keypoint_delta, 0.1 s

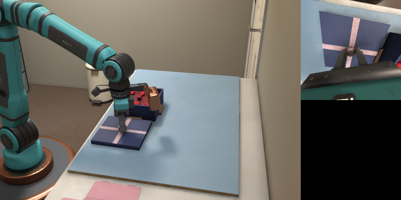R -111 648 1049, 0 100 0, -14 0 99, 30. Base. Camera 695, -1 46 89, 100 1 0

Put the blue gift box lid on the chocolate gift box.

R500500500499500505501500496 B500500500
